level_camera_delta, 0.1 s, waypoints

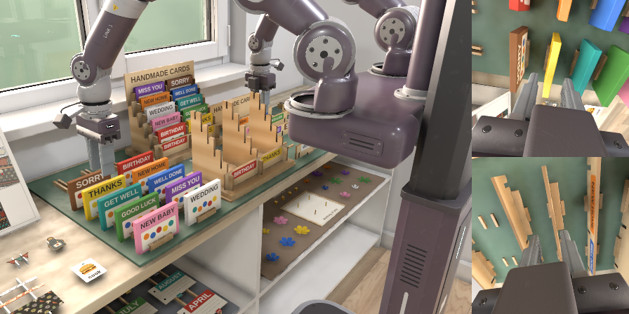R 86 424 1330, 3 100 2, -76 1 65, 30. L -299 404 827, -2 100 -2, 77 0 -64, 36. Base. Camera 1289, 0 42 91, 100 -1 0

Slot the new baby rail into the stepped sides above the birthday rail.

R497512507501500500500 L499500499500498501500 B501499500
